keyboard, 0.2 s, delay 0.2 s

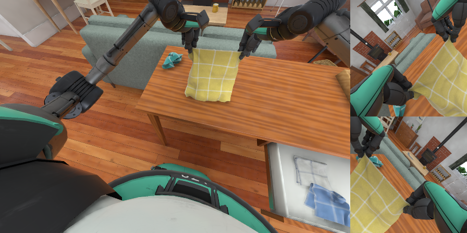R 247 287 427, -1 99 16, -10 -16 98, 0, tips 14 42 125, 20 52 126, 4 50 126, -12 46 122, -28 49 109. L 58 287 474, 10 99 12, -58 16 -80, 0, tips 13 -40 125, 21 -51 126, 4 -48 126, -12 -47 121, -27 -49 109. Base. Head 15 54. Camera 1275, -3 87 48, 100 3 0

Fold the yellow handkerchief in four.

R> d3 w10 L> d3 w10
